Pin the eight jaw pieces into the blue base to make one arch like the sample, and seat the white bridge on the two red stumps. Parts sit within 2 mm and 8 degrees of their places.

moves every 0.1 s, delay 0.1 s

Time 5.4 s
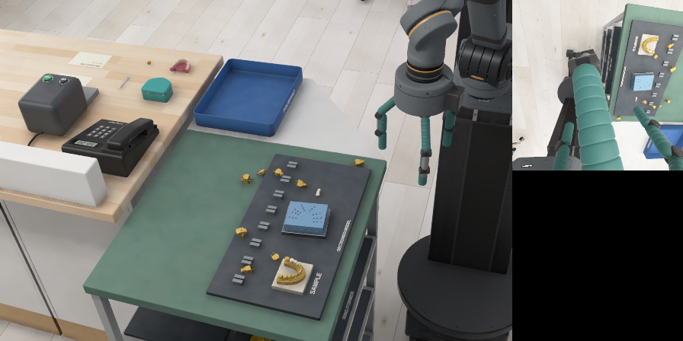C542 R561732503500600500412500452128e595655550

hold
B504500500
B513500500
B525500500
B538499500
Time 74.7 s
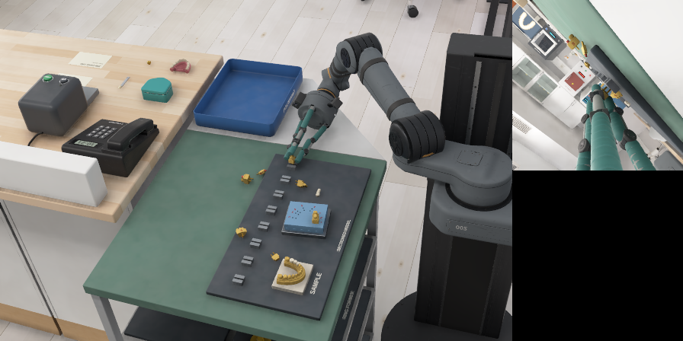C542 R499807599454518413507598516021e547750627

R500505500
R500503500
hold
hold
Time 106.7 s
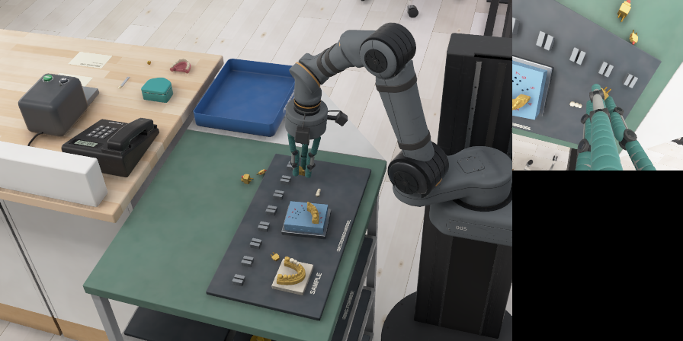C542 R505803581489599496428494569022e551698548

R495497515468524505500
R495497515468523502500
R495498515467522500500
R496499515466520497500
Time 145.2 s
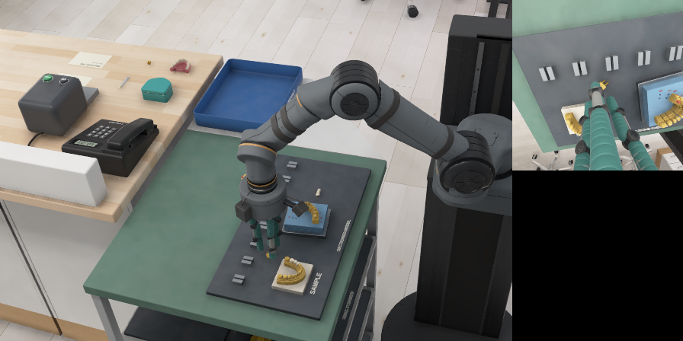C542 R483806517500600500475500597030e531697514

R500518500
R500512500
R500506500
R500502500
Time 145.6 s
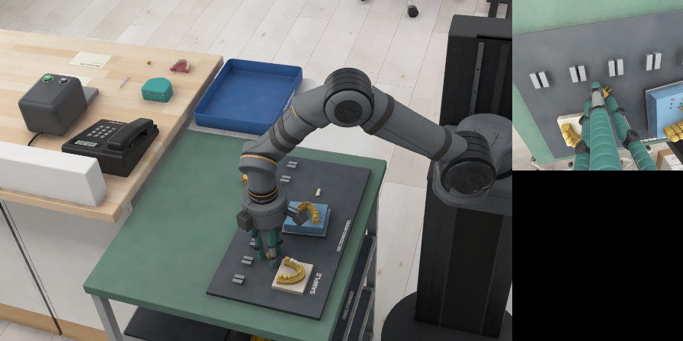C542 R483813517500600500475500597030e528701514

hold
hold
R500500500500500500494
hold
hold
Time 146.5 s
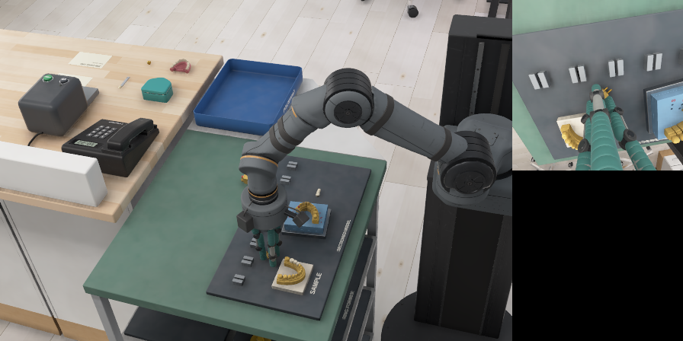C542 R483813517500600500475500597021e528701514

hold
R500499500500500500494
R500495500
R500490500
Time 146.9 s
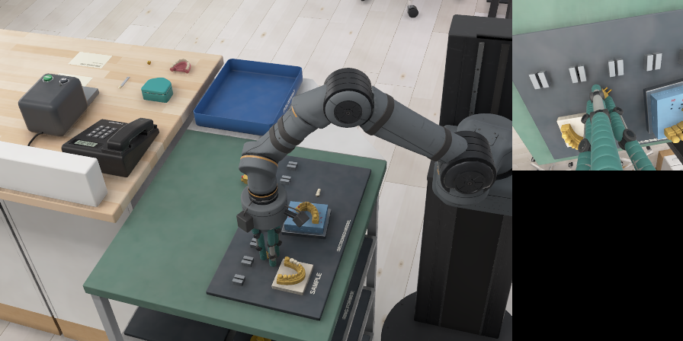C542 R483813517500600500475500597020e528701514

R500484500
R500480500500500499504
R500482500
R500487500
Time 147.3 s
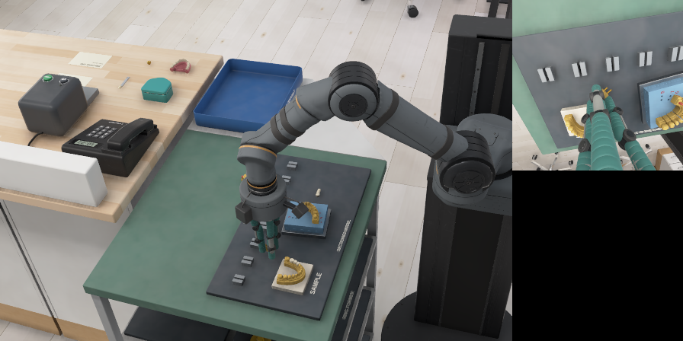C542 R483805517500600500475500597020e530697514

R500493500500500500500
hold
hold
R501498508496502501500
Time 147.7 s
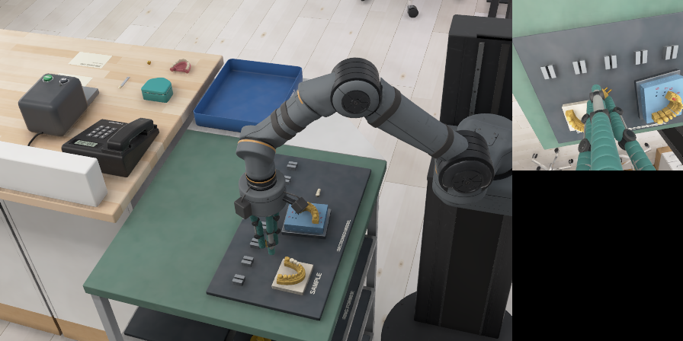C542 R483803517500600500475500597020e531695514

R503495518490504503500e506496523
R506496533481508504500e508496543
R508498545474511505500
R507499551471512505500
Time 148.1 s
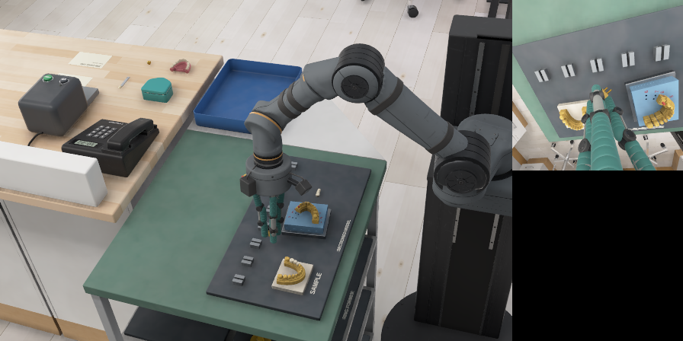C542 R485801527495598480483518597020e534694524

R506500551470511504500
R506500550469511503500
R506499550469510503500
R506500551469509502500
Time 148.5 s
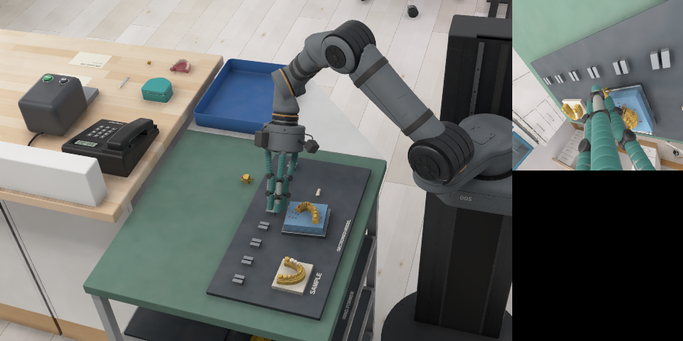C542 R488801549482579442496558581020e532700557

R507501550468509500500
R507501549468508499500
R507502549468507498500
R507504546470505498500
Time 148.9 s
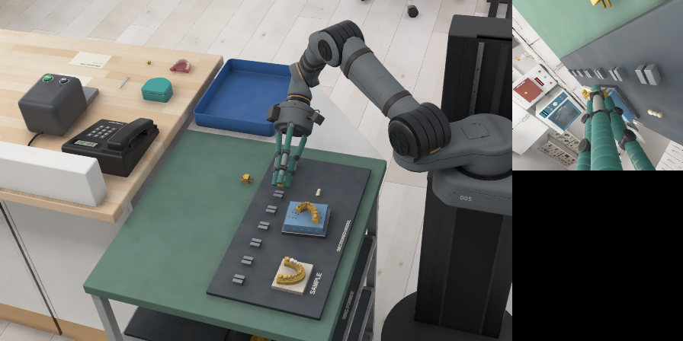C542 R491801571473544414503589545020e532722595

R506506541473504498500
R504508525483503498500
R502509508494501499500
hold
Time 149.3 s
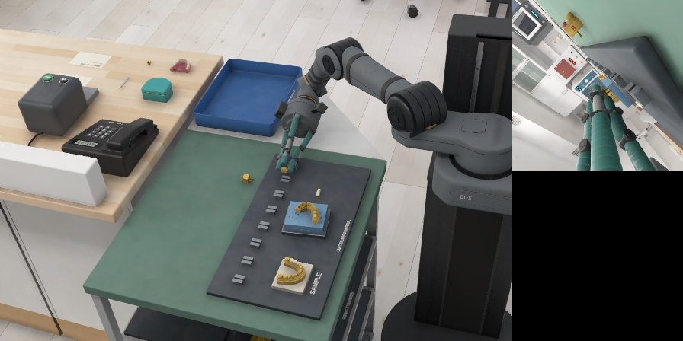C542 R494804586470515406506599514020e535748620

hold
R501501500500500500500
hold
hold
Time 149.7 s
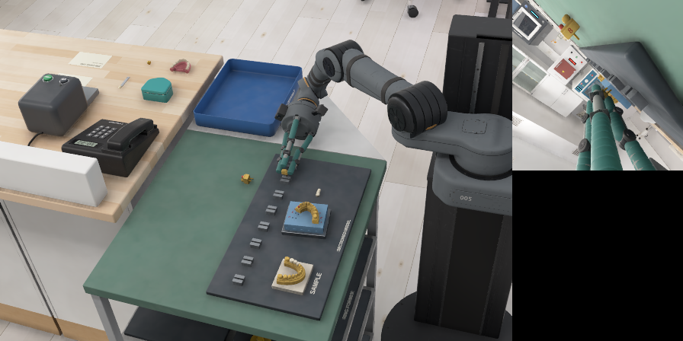C542 R494805585470515406506599514020e536750620

hold
hold
hold
R500496501502500500500
R501493502504499499500
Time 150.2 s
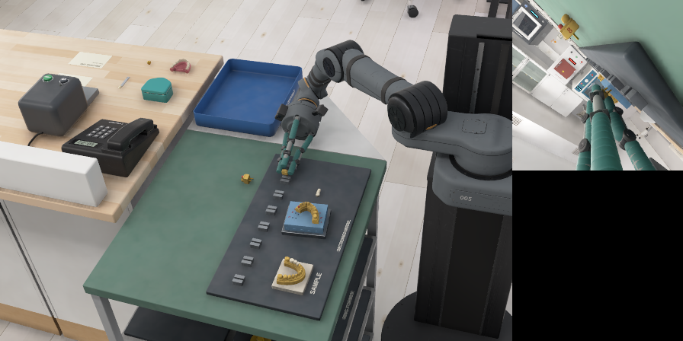C542 R494805585470515406506599514020e536750620

R501498501504499499500
R500504500
R500504500
R500502501
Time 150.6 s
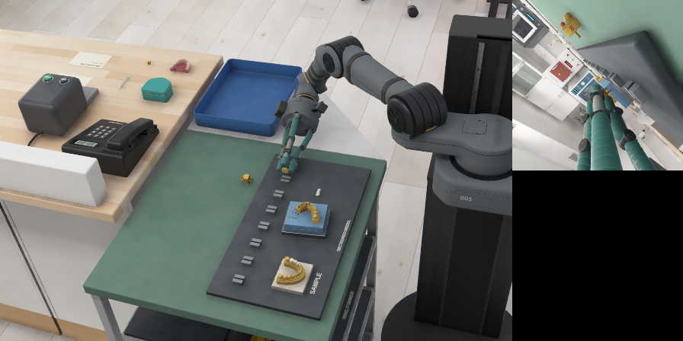C542 R494804585471520406507598519020e535747619

hold
hold
hold
hold
hold
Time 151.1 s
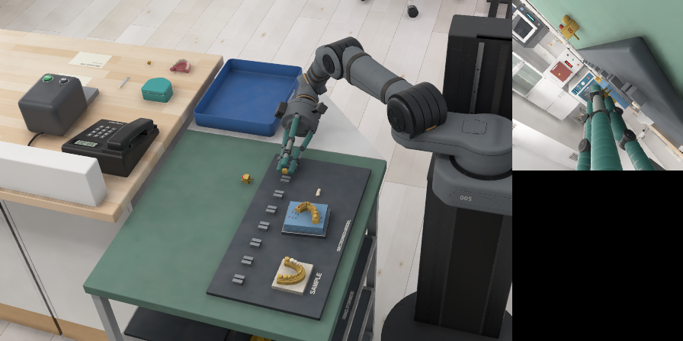C542 R494804586471520406507598518020e535747619

hold
R500502500
R500504500
R500504500
R500504500
R500504500
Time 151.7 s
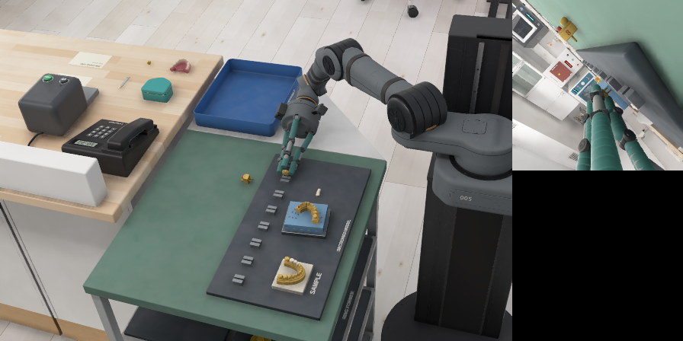C542 R494806586471520406507598518020e535748619

R500504500
R500505500
R500500500
hold
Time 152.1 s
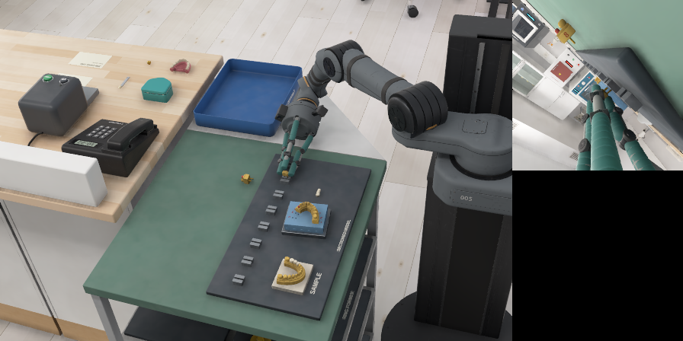C542 R494806586470519406507598517020e535750620

hold
hold
hold
hold
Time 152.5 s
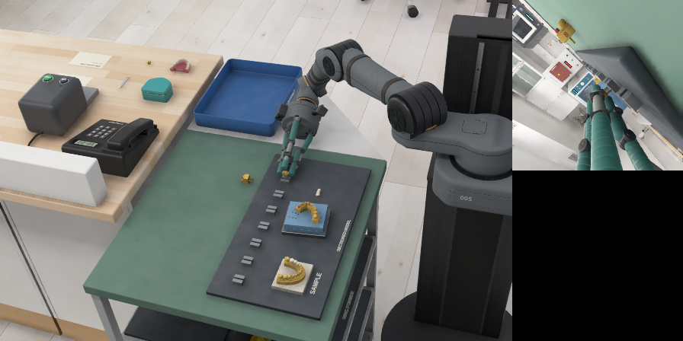C542 R494806586471520406507598518020e535749619

R500498500
R500496500
hold
hold
hold
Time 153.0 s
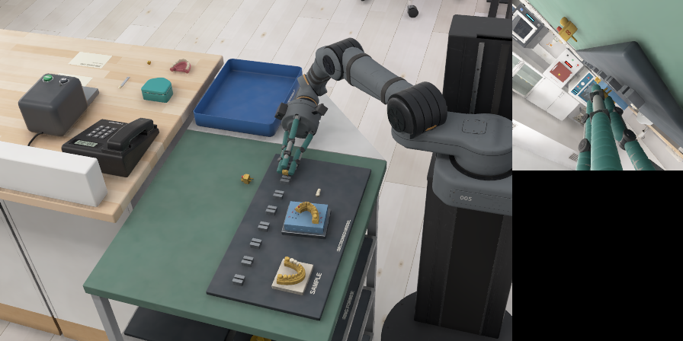C542 R494805586471520406507598519020e535748619

R500500500500499501500
R499501500500493501500
R498502500499488500500
R498503500499491500500
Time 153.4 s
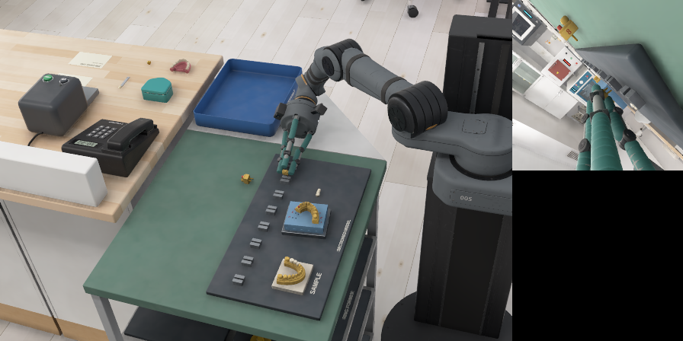C542 R494805586475520405505598519020e534750620

R500503500
R501504500
R500505500
R500500500
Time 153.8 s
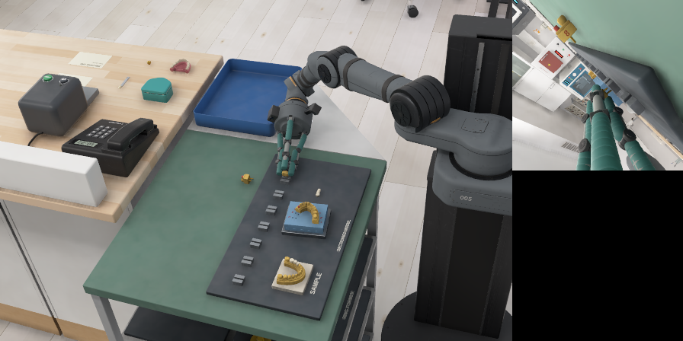C542 R494806586482518403504598518020e532755621

hold
hold
hold
hold
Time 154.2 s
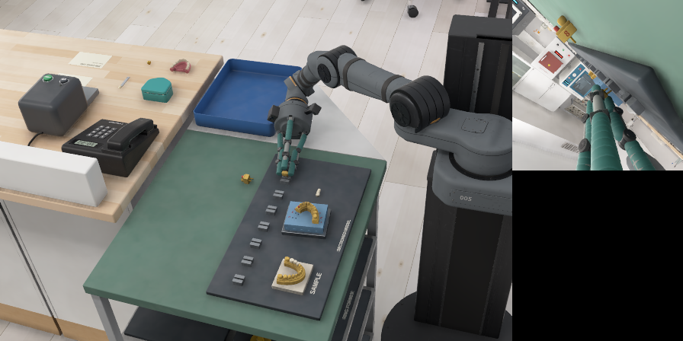C542 R494806586483519403504598518020e532754621

hold
hold
R500498500
R500496500
hold
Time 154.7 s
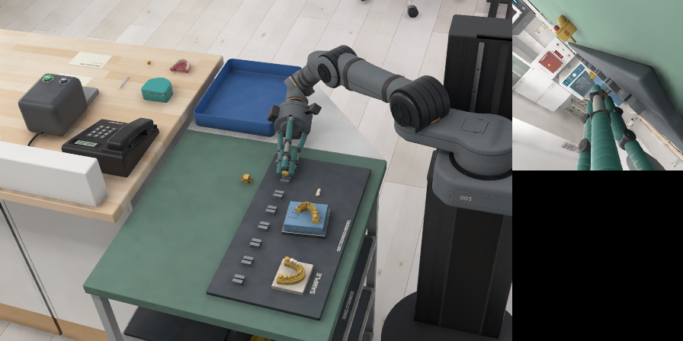C542 R494806586482519403504598518020e532754621

hold
hold
hold
R500500500500506500500
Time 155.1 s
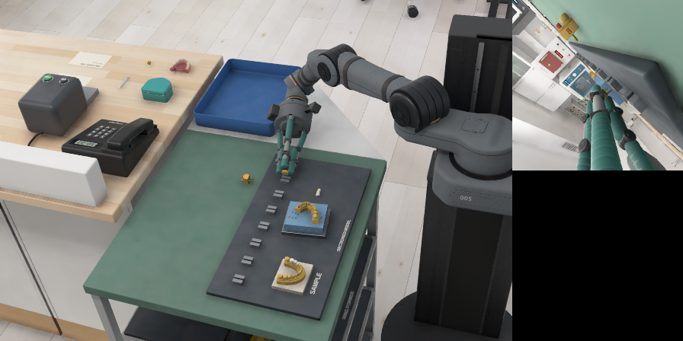C542 R494805586482519403504598518020e532753621

R501500500501516500500
R502500500501519499500e519476499
R502501499501513499500
R501503501500506499500
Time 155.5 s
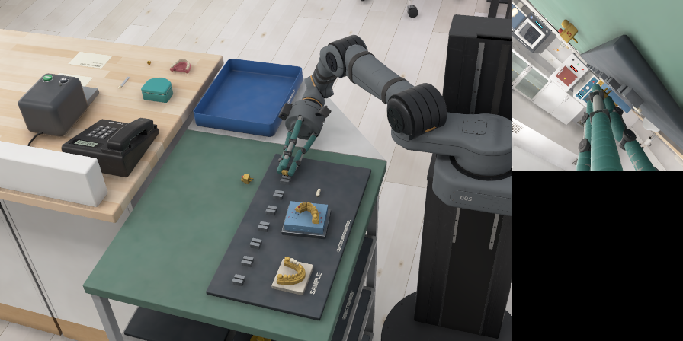C542 R494806585462519409508598517020e537746620

R500503501500502500500
R500503501
R500504500
R500500500500500500500
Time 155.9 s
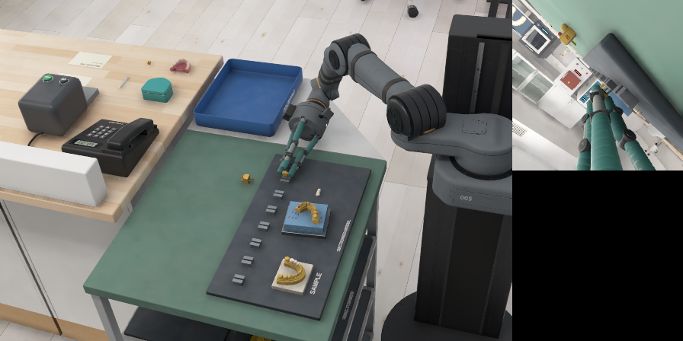C542 R494807586459519411509598517020e539745620

hold
hold
hold
hold
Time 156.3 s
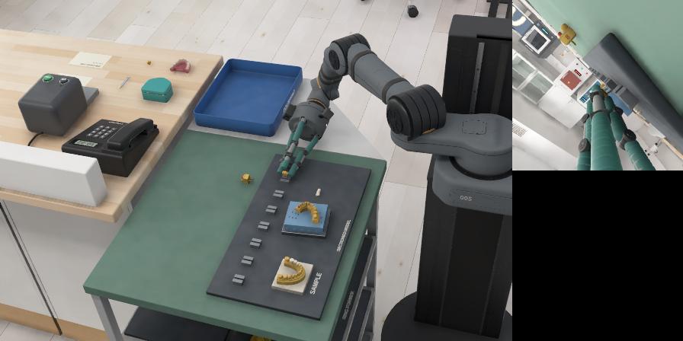C542 R494807586459519411509598517020e539745620

hold
R500498501
R500496501
hold
hold
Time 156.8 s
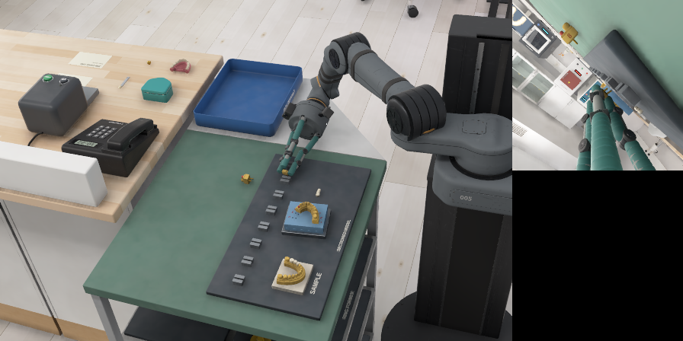C542 R494805586459519411509598517020e539744620

hold
hold
R500500500500498500500
R499500499501488500500
R498500499501478500500
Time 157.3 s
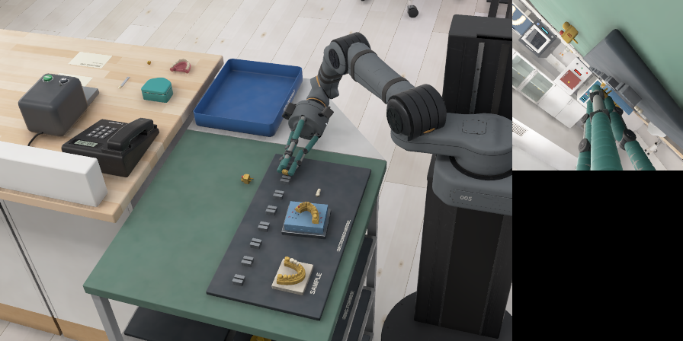C542 R494805586460519410509598517020e539745620

R497501500500477500500
R498502500499482500500
R500502499499491500500
R500503499
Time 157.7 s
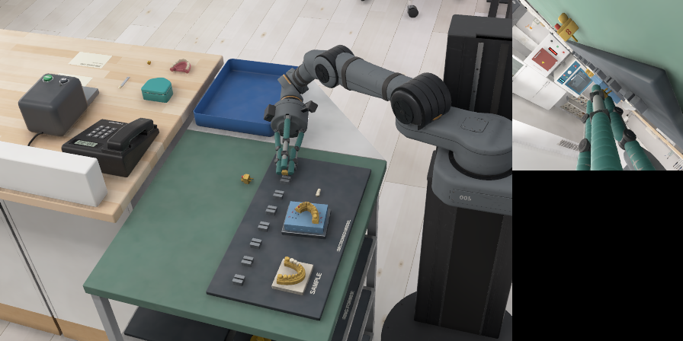C542 R493806586491520402503598520020e530756621

R500505500
R500505500500500500500
R500500500
hold
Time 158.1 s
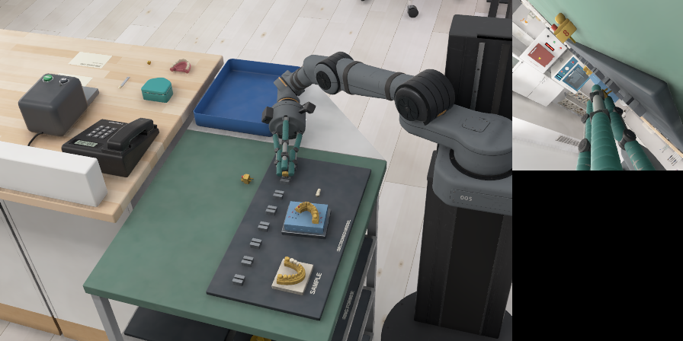C542 R494807585492519402503598519020e531759621

hold
hold
hold
hold
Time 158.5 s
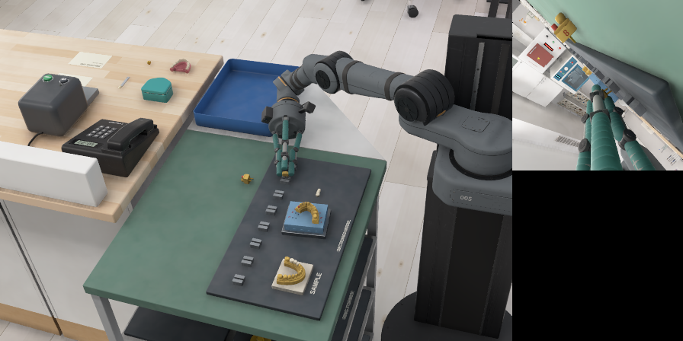C542 R494807585493520402503598519020e530758621

R500498500
R500496500
hold
hold
hold
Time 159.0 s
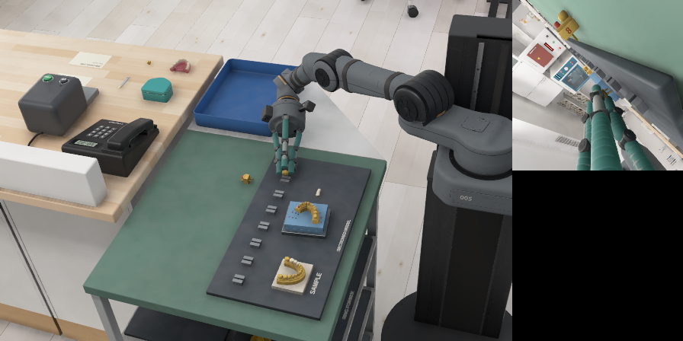C542 R494806585493520402503598520020e530757621

hold
R500500500500504500500
R500499500500513500500
R501499499500517501500e513468503
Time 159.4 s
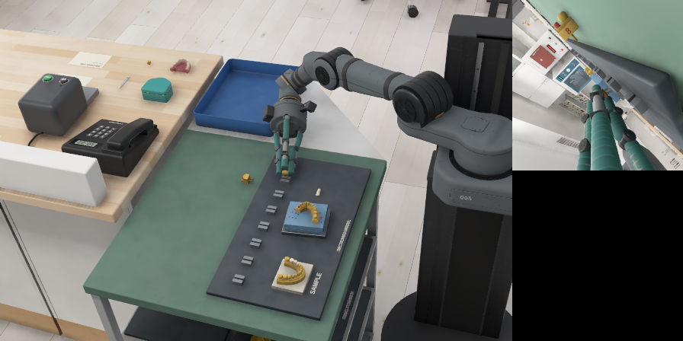C542 R493806586487519403503598519020e530756621

R502501498501513500500
R501502500500507499500
R499503501500502500500
R500504500
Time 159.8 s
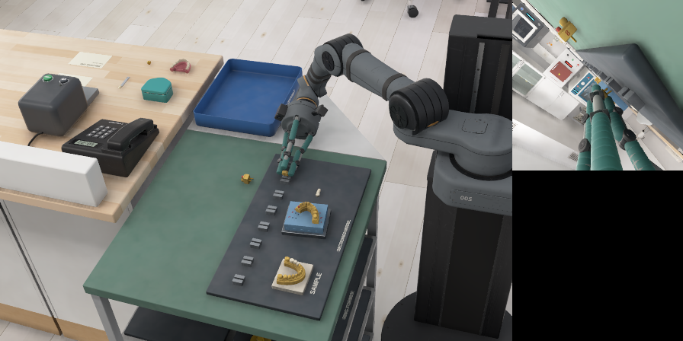C542 R494806585470519406507598518020e535746622

R500504500
R501505500
R500500500
hold
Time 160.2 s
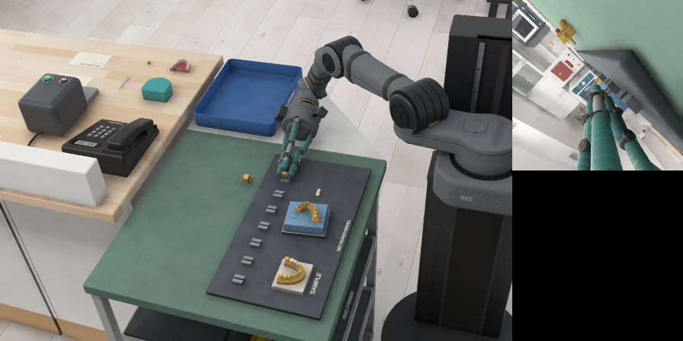C542 R494807585470518406506598517020e535748622

hold
hold
hold
hold
R500498500
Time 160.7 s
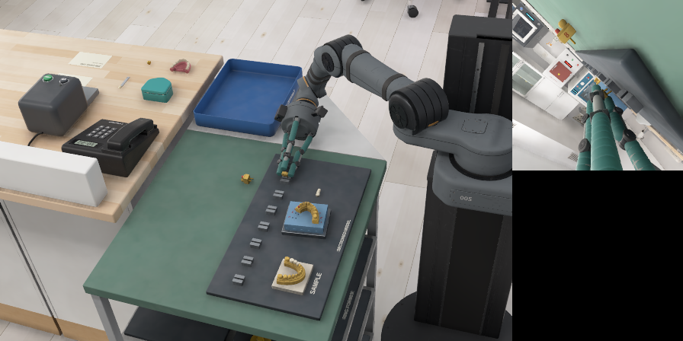C542 R494807585471519406506598518020e535747622

R500496500
R500497500
hold
hold
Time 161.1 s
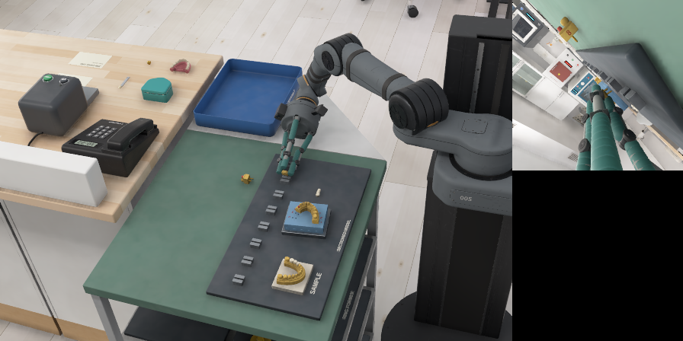C542 R494806585471519406506598518020e535746622

hold
R501499502
R502499503
R501501502
R500503500
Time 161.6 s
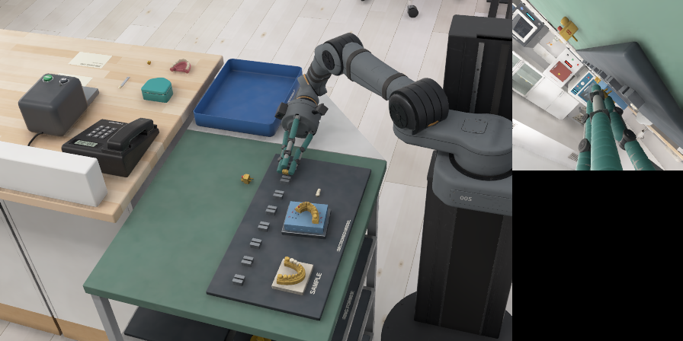C542 R494805586471519406506598518020e535746622

R500503500
R500503500
R500504500500500499500
R500505500
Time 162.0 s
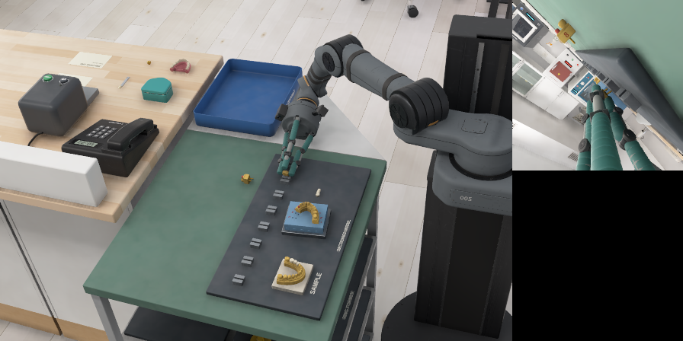C542 R494807586471519406506598518020e535747622

R500500500
hold
hold
R500500500500500501500
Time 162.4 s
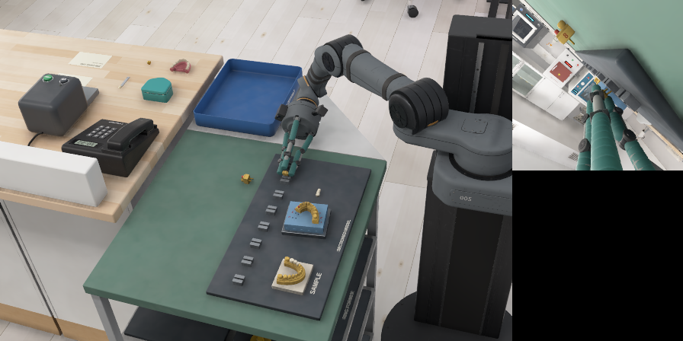C542 R494807586471520406507598518020e535747622

hold
R500500500
hold
R500497500
R500496500
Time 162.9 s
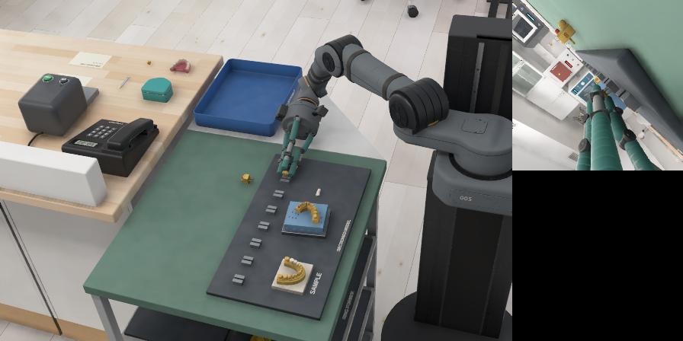C542 R494807586471519406506598518020e535748622

R500497500
hold
hold
hold
R500500499499499500500
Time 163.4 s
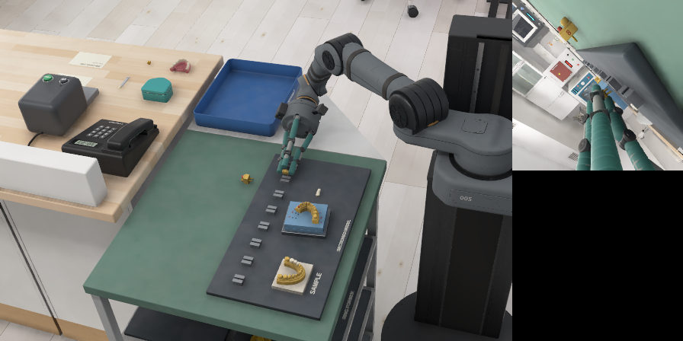C542 R494805586471519406506598518020e535746622

R499501498498499502500
R499502496498498504500
R499501496498498504500
R499502497498498503500
